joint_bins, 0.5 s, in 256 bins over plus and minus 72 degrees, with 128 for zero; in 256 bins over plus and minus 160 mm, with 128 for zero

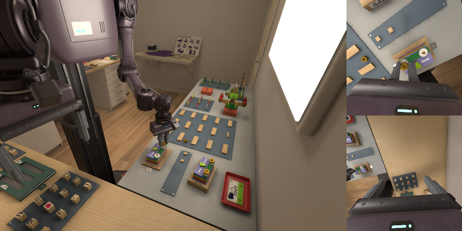R joints -27 128 17 123 -60 20 143, 399 -321 365, 0 0 -100, 0 -100 0, 110. L joints -6 1 -32 94 51 -87 133, 371 89 72, 0 0 -100, -46 -89 0, 20. Torso joints 938. Base. Camera 702 -410 595, -42 74 -53, 86 51 3

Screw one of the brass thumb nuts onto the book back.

128 128 128 128 128 128 128 255 126 127 131 127 119 130 134 29 128 128 128 128
